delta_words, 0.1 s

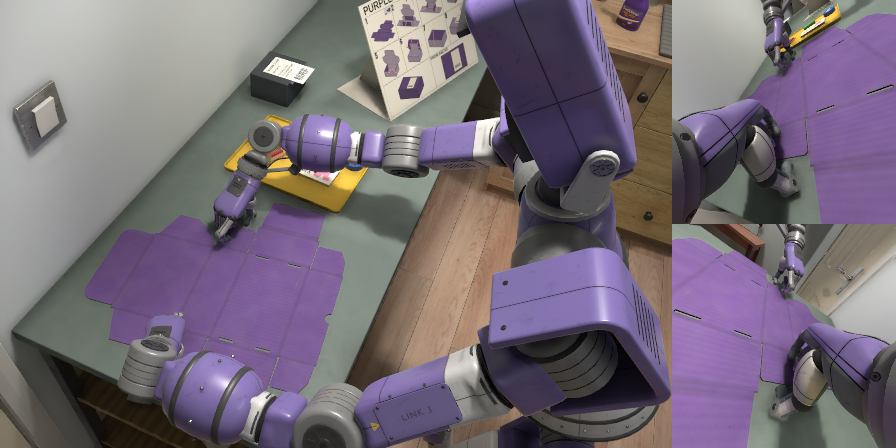R -137 995 834, -6 99 -8, -56 -10 -82, 29, tips 16 17 107, 16 78 107, 6 44 74, -10 40 66. L -212 995 540, -2 99 10, 11 10 -99, 29, tips 16 -17 107, 16 -78 107, 6 -44 75, -10 -41 66. Base. Camera 994, 6 75 66, 100 -8 0

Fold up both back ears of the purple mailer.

R down 4 near 2 tipaway 0 open 1t501499500i500500500m500500500r500500501 L right 1 down 4 away 3 tipaway 0 open 1t500501500i500499500m500500500r500500500 B500500500
